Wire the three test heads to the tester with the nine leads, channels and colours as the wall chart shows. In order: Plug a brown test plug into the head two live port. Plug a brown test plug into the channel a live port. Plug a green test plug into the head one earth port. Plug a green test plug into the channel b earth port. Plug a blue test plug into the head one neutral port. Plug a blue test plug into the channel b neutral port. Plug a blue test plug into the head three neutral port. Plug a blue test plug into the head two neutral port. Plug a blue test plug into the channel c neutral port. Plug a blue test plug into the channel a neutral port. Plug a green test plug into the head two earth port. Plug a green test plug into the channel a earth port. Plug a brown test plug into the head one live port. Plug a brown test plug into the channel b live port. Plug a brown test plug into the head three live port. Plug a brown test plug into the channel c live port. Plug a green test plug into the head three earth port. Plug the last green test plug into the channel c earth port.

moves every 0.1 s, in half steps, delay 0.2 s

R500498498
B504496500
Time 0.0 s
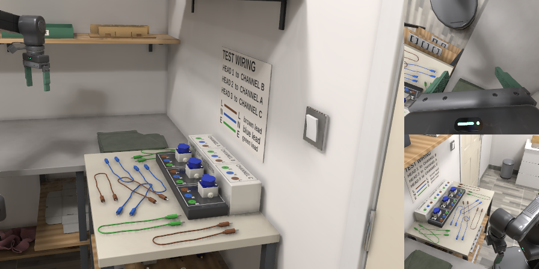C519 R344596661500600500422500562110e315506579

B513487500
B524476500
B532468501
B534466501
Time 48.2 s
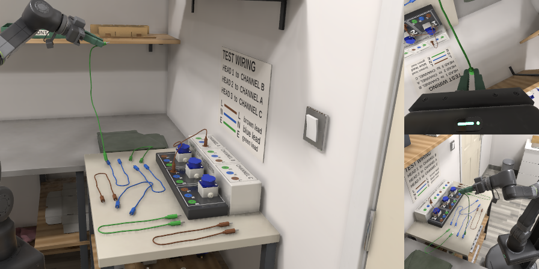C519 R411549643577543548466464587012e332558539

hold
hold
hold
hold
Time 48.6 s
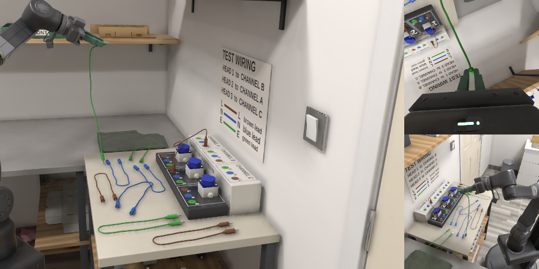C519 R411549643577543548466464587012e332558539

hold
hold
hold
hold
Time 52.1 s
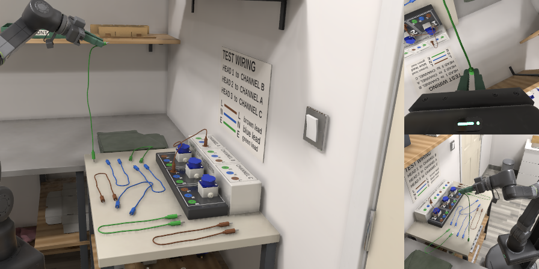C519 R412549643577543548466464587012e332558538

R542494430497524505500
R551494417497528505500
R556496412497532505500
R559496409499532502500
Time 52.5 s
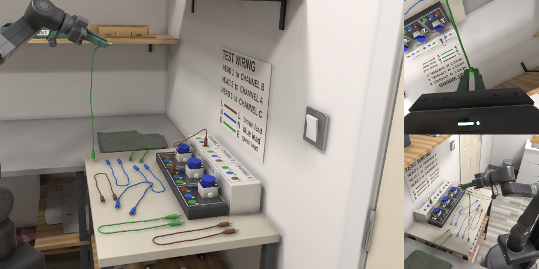C519 R418548633580546538478463590012e330558538

R559494409500532500500
R561496408500532500500
R562498412498532500500
R565498413498532500500
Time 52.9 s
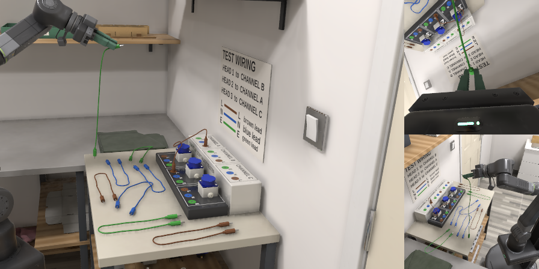C519 R430547613586548519500463593012e326558540

R565498413498530500500
R567500413498530500500
R567498413500532500500
R567500415500532500500
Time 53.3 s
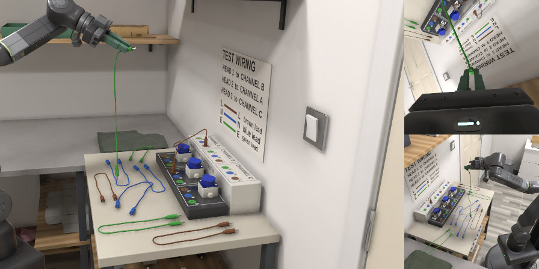C519 R444546594587548499521464591012e326557546

R568502417498530499500
R570502416498528499500
R570502416498526500500
R568506417500526500500
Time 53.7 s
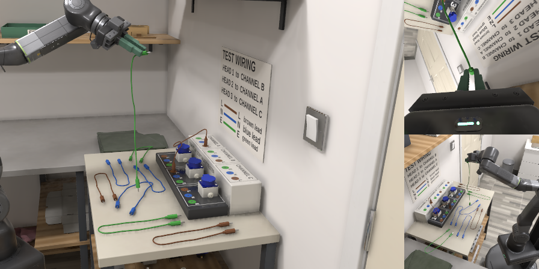C519 R459546575585549479541465584012e333556554

R568510417500526500500
R566520419499524502500
R558536428495520505500
R532564457493512514500
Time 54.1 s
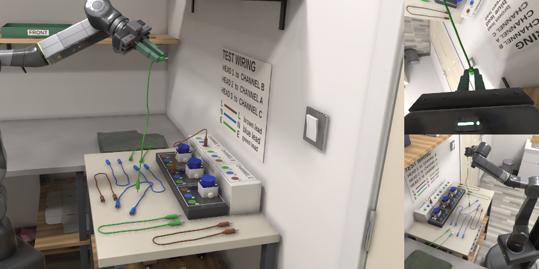C519 R474548556579549463557465575012e347557560

R503588489493502520500
R479596514493496522500
R462594530493492522500
R453588541493490522500
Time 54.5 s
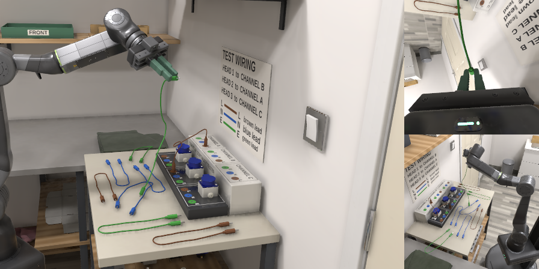C519 R481561546570555454566474570012e355558562

R448584546493488522500
R446580549493486522500
R445578551493484520500
R446576555493482520500
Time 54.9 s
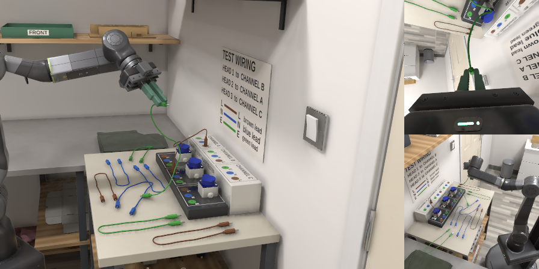C519 R472581554564563456564489576012e347557561

R446574557492482518500
R447572561492480518500
R447568561492480517500
R451562558491480515500
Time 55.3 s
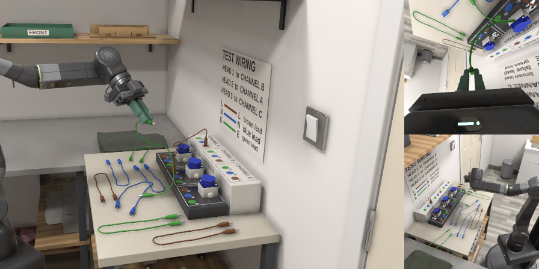C519 R461598566560569459554503584012e341556559

R459552552493482512500
R474534546498490509500
R492518541503498503500
R510510541518508498500
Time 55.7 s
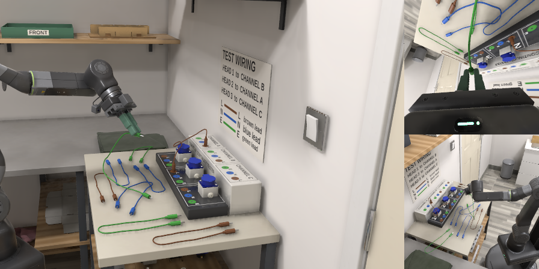C519 R451612578558573463540514591012e338556557

R525506541538518495500
R532508544556528494500
R535516547568536493500
R535522549578546497500
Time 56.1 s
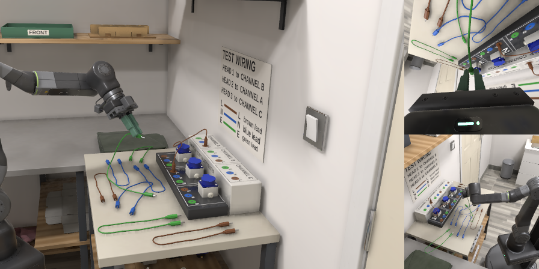C519 R452615588556577471545501589012e341556560

R535522549583552502500
R533522547586556505500
R530522546584558507500
R530522544582560512500
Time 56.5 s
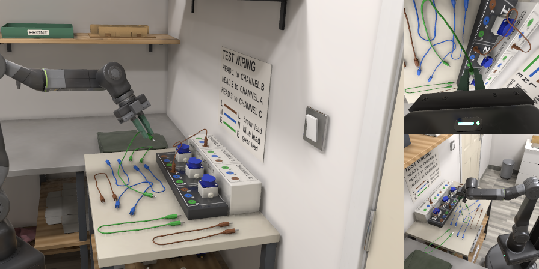C519 R460619598553585499571457556012e346557563

R532526544581560519500
R529532542580560523500
R529536540575558526500
R526540537565552527500
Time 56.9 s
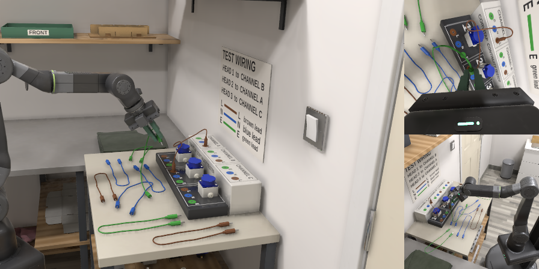C519 R467624608551581528586450488012e351557564

R525542533554544526500
R521538528538534521500
R520534522525522516500
R512524514512510507500
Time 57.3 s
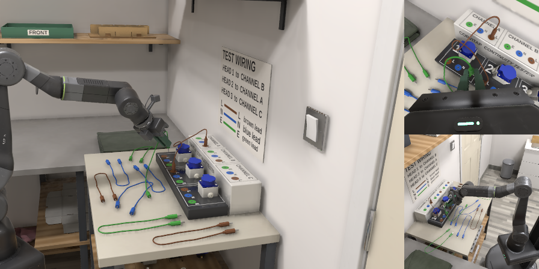C519 R474633617550573546577487437012e359559567

R503516505504504501500
R497508503
R496502501
hold
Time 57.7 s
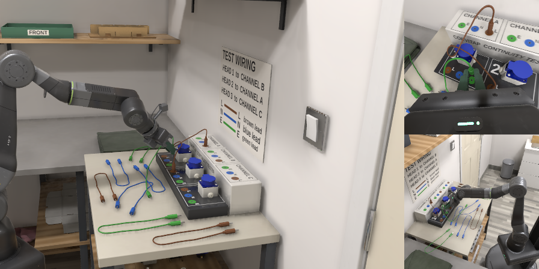C519 R477639620550571550570500429012e364560569

hold
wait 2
R496496499
hold
hold
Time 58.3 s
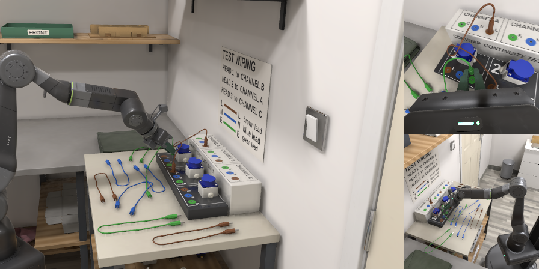C519 R477639620550571550570500429012e364560569

hold
hold
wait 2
R491518496499500502500
R483534492
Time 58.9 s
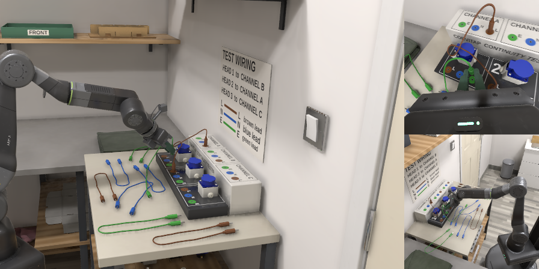C519 R476639620550571550570500429012e364560569

R488530493
R495520497
R498518499
R498516500
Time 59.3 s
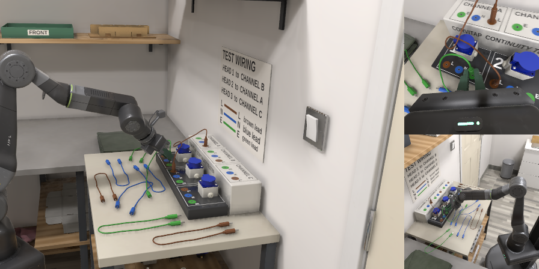C519 R474645619550572549570500429012e364561569

R498512500
R498508500
hold
hold
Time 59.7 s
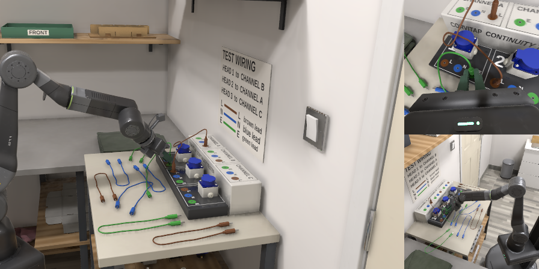C519 R474647618550571549570500429012e365561570

R498520500497500503500
R499534502495500505500
R499534502
R499526502
hold
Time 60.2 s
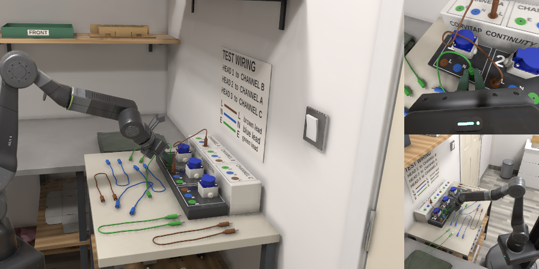C519 R474649618550572549570500428012e366561570

hold
hold
hold
R499520502495498505500
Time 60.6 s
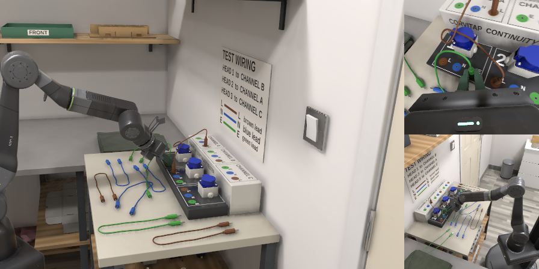C519 R474650618550571549570500428012e367561570

hold
hold
R499512502
R499504502497500505512
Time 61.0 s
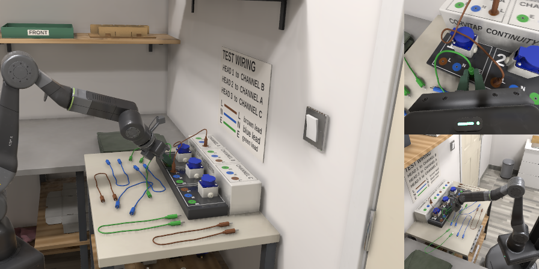C519 R474650618550572549570500429012e367561570

R499502502
hold
hold
hold
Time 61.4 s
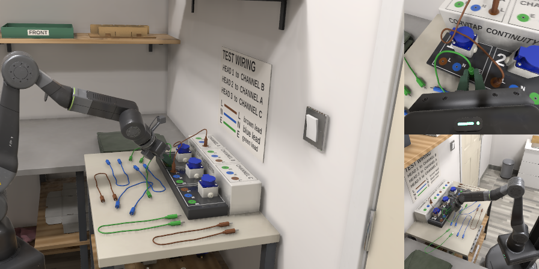C519 R474650618549573548570500429012e367561570

hold
R495496497
R487484489
R476470477
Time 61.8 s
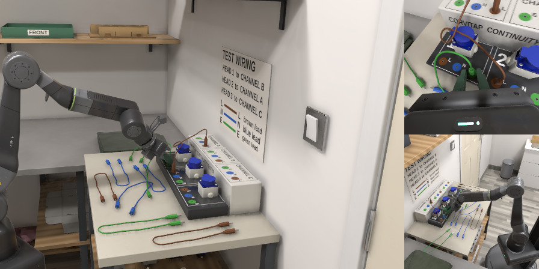C519 R474650619548573548570500429024e367561571

R464456466495496497503
R459448459488490495500
R459446459473480490500
R462448458456468489500
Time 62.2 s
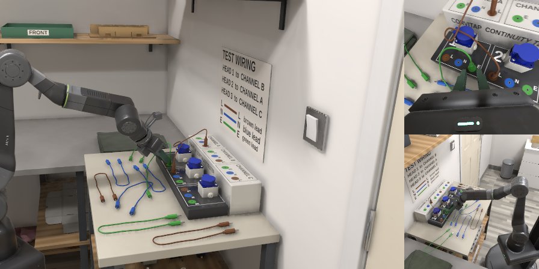C519 R470645614548574547571499430024e360559567

R471450450439460489500
R480456439426456492500
R490476428415458499500
R494498421409460509500
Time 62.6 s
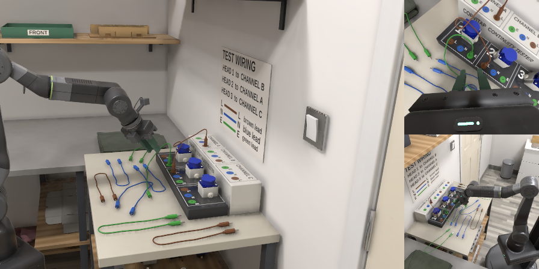C519 R462633604545583533583474451027e350557563

R496514420407464517500
R497522424409470523500
R499536440416476527500
R500548459427480529500
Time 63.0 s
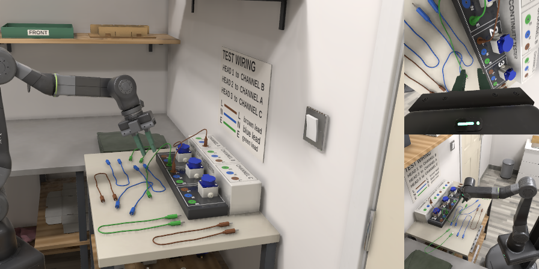C519 R460632588537592488593463501027e354558566

R500552477443484527500
R501544487458488521500
R502530485476494512500
R502520483
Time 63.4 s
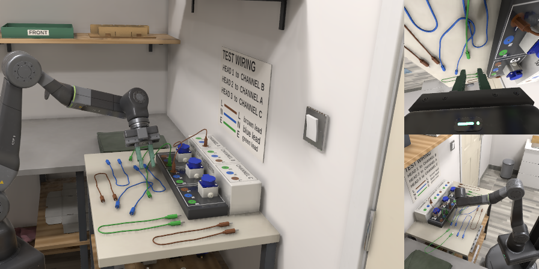C519 R460641578524580445595492530027e367562576

R502510485
R501506489
hold
hold
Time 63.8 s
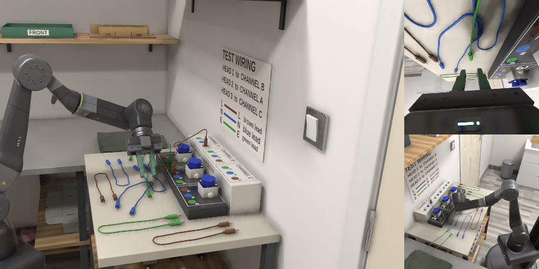C519 R461646575521575438594500533027e372564579

hold
R499518494504500501500
R501538487509500502500
R500546485511502503500
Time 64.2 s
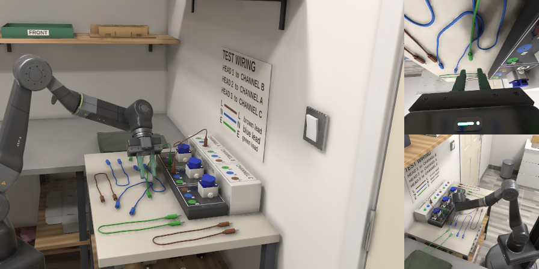C519 R461647574521576438594500533027e372565579

R499544490509502502500
R500534494504500501500
R500524498502500500473
R498510499
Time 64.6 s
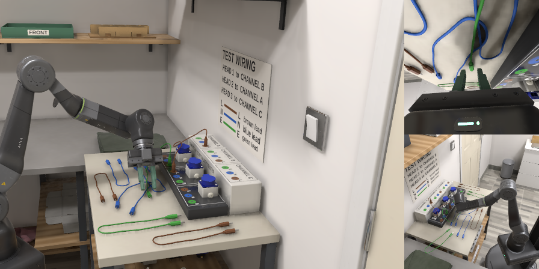C519 R462657572519580443595500532027e375565578

hold
hold
R498500500
hold
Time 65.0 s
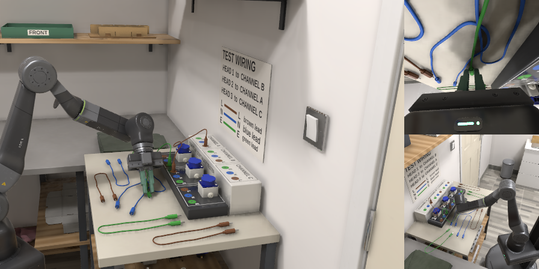C519 R462659571519580443595500532012e376566579

hold
hold
R499480502
R497458505504500499500
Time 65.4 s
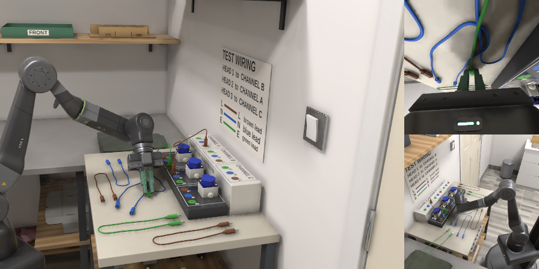C519 R462659571519580443595499532012e376566579

R498436509514504488500
R503422514525508477500
R511404518539516467500
R519394520550522462500
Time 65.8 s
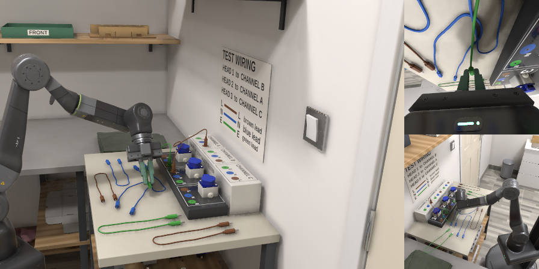C519 R462649573523583449595492530012e372564576

R532392527558524460500
R542396537562526461500
R553404544565528465500
R563412552569528470500
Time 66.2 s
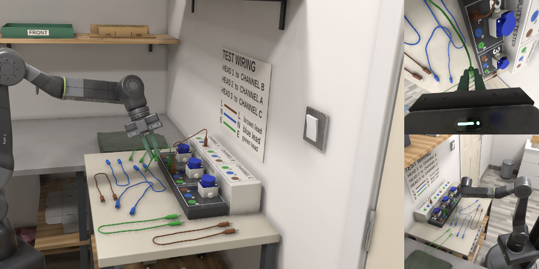C519 R468626579541588477591458503012e358559567

R573422560570526474500
R578430565569526478500
R584438570568524483500
R586452571567520487500
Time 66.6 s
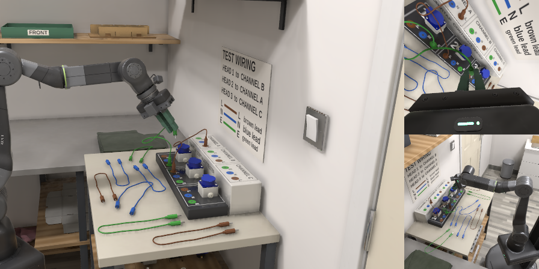C519 R482608590558581511577450461012e357558565

R583492568561520497500
R576534563555518505500
R563572554545516513500
R547590540535514518500
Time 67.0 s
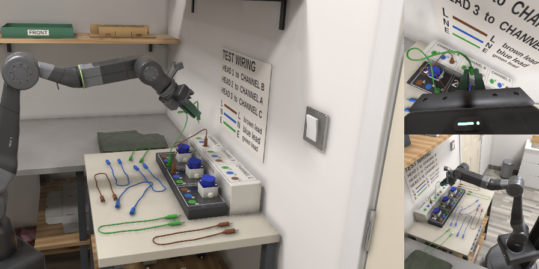C519 R501602605566566535565473429012e368562568

R536584530522510515500
R526562522513506511500
R514538513
R503522505502502501500
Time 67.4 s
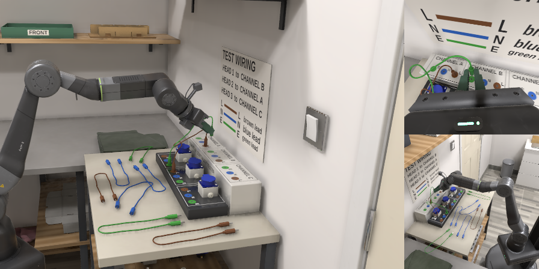C519 R511619613563564544560497420012e382567572

hold
hold
hold
hold
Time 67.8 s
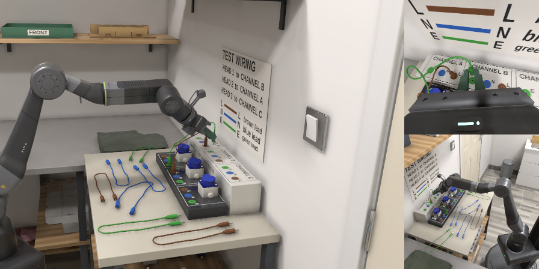C519 R513623615562564545559500419012e386569574

R491512496503500497500
R484526494505500495500
R486524493
R493516498
R496516499
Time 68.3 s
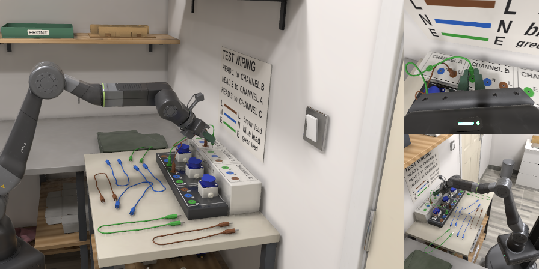C519 R512626614563562546559500419012e384569573

R496516501
R498510500
hold
hold
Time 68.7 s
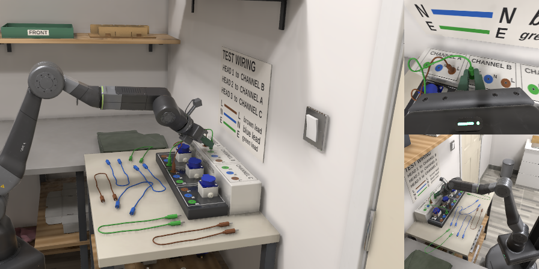C519 R511630614564562546558500419012e384569573

R498522500499500504500
R498536500497500505500
R498532500
R499528502496498507500
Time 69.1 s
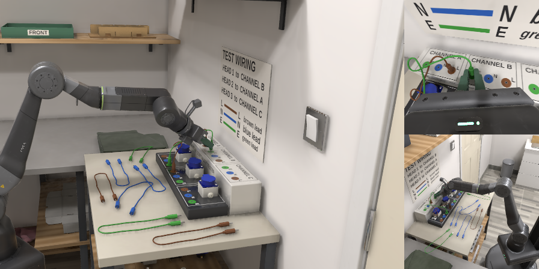C519 R511631614564562546558500419012e385569573

hold
hold
R499510502
R499504502497500505512
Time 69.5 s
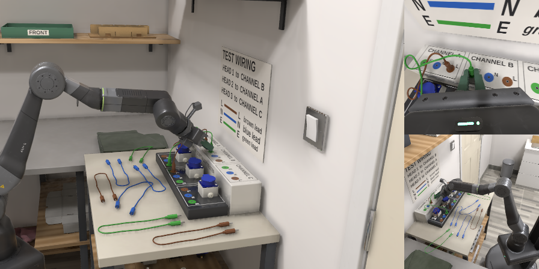C519 R511633614563562546559500419012e386569573

R499502502
hold
hold
R498498500500500500500
